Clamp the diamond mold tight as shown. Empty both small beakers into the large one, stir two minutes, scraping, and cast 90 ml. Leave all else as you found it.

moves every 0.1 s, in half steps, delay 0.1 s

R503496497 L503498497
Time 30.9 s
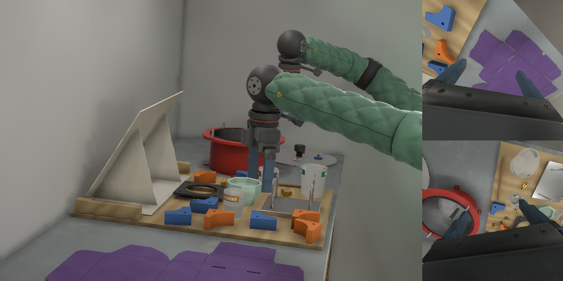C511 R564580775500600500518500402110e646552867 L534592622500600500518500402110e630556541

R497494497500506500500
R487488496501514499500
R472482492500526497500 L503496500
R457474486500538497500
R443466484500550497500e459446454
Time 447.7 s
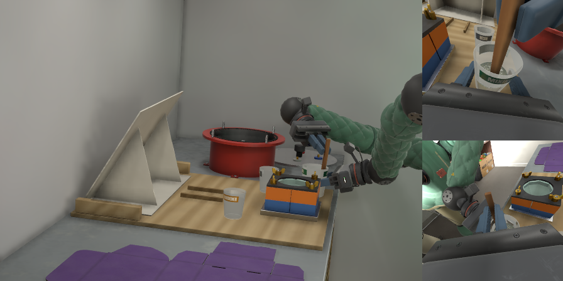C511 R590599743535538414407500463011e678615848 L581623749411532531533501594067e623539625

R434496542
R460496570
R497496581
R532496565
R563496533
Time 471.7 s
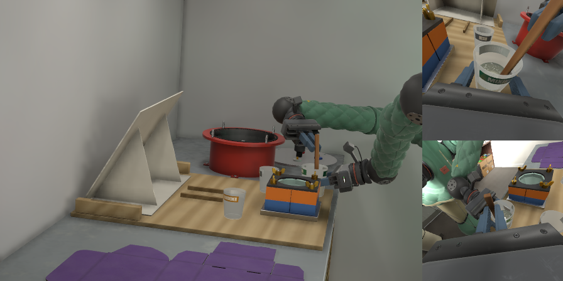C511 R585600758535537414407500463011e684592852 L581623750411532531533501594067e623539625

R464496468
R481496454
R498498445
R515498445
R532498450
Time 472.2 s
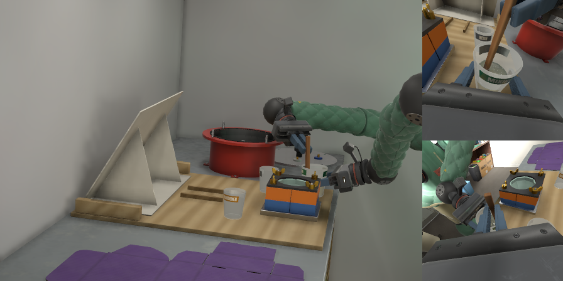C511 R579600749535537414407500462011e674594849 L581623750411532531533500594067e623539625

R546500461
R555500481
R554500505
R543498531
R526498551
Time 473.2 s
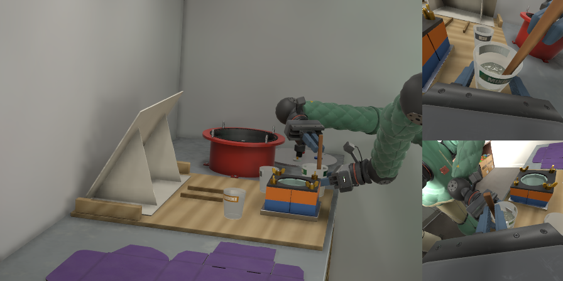C511 R587600757534536413407499463011e685592853 L581623750411532531533501594067e623539625

R455498492
R466498469
R480498452
R497498443
R515498445
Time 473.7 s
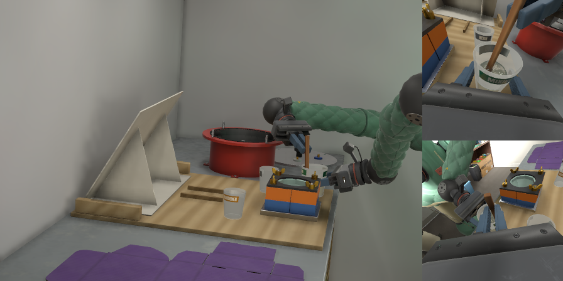C511 R578600751535537414407500462011e675594849 L581623750411532531533500594067e623539625

R533498449
R546500464
R555498484
R554498505
R543498531
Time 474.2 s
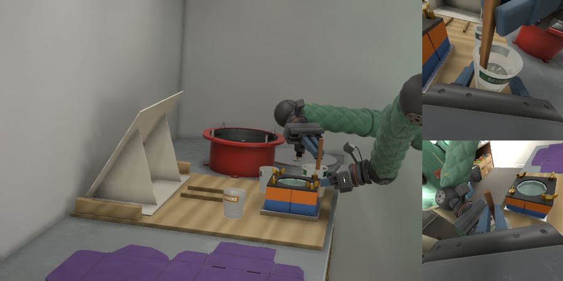C511 R588600743534537414407499463011e678594850 L581623750411532531533500594067e623539625

R526498548
R508498558
R489498554
R472498546
R461498529
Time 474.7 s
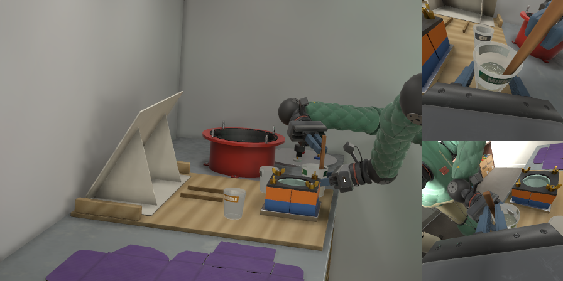C511 R590600755534536413407499463011e686592853 L581623750411532531533501594067e623539625

R453496510
R455496489
R464496468
R480496455
R497498446
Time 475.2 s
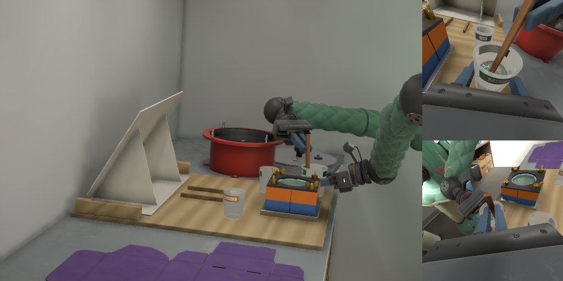C511 R579600754535537414407500463011e677595850 L581623750411532531533500594067e623539625

R515498445
R533498449
R548500463
R556498482
R552498507
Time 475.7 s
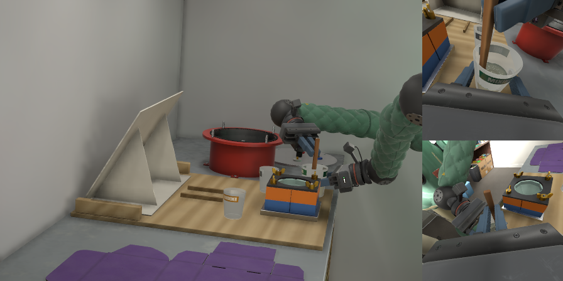C511 R585600743534537414407499463011e675595849 L581623750411532531533500594067e623539625

R543498531 L501496499
R526498548
R508498558
R489498551
R471498536
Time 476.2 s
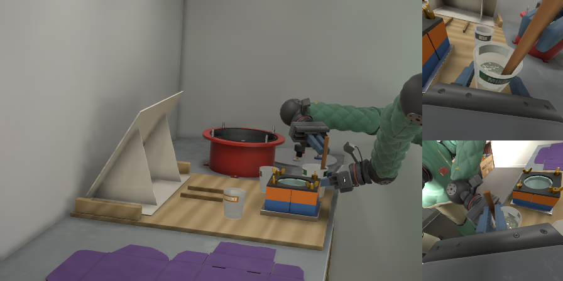C511 R591600753534536413407499463011e686593853 L581623750411532531533500594067e623539625

R468498519
hold
hold
R504496499
hold
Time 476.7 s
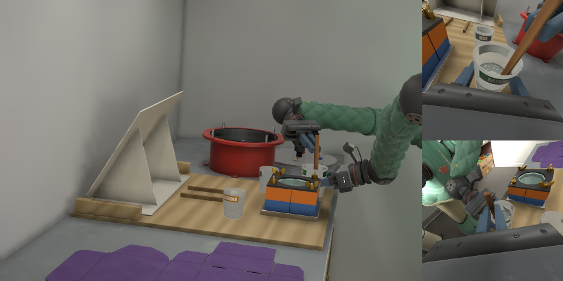C511 R586600756535537414407500463011e683594852 L581623750411532531533500594067e623539625

R499496499
R477496500
R456494499
R455494478
R473494451
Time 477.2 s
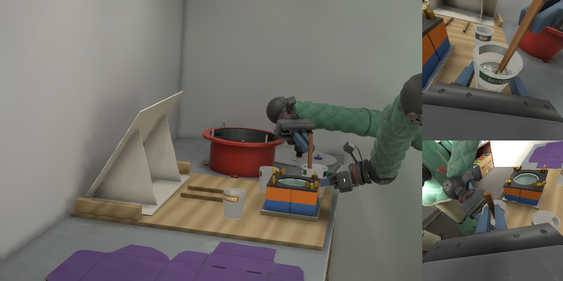C511 R580600756535537414407500462011e679595850 L581623750411532531533500594068e623539625

R502494432
R529492433
R552492450500502503500
R566492470
R562494508
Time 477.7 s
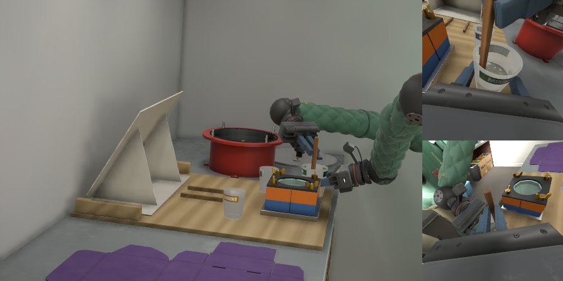C511 R585599743534538414407500463011e675596849 L581623750411532531533501594067e623539625

R546494545497500500500
R519494566
R495494571
R468494558501498499500
R449496537
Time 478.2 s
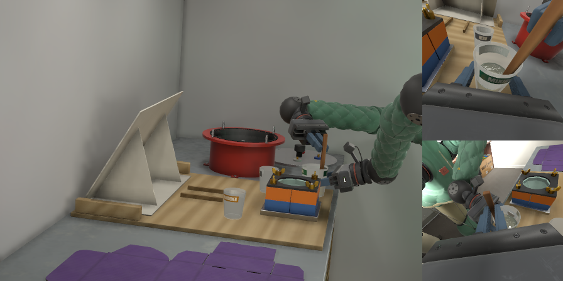C511 R590599755533536413407498463011e687592853 L581623750411532531533501594067e623539625

R442494505
R445494474
R466494449e438512478
R488494435
R521490433
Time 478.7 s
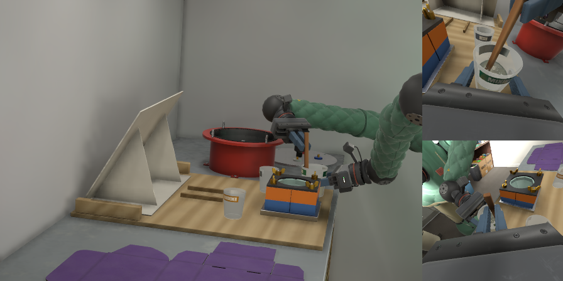C511 R578598752535537414407500462011e674596849 L581623749411532531533500594067e623539625

R546492439
R563494464
R568494497
R553494535
R532494559
